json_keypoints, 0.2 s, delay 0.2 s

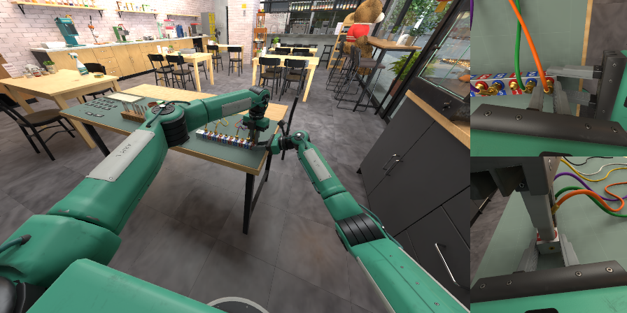R 768 89 20, 12 92 -38, 99 -13 0, 35. L 775 100 50, 0 1 -100, -37 -93 0, 15. Camera 139 23 475, 74 20 -64, 26 -97 0
{"right": {"points": [754.3, -20.9, 66.1, 741.3, 92.7, 20.4, 795.6, 85.6, 20.2]}, "left": {"points": [775.9, 99.6, 170.2, 769.0, 84.0, 50.1, 781.7, 116.4, 50.2]}}

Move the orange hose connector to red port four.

{"right": {"points": [754.3, -21.2, 66.7, 746.1, 91.7, 21.1, 790.1, 86.1, 20.9]}, "left": {"points": [775.6, 98.9, 169.2, 763.4, 91.8, 49.2, 786.4, 107.8, 49.2]}}
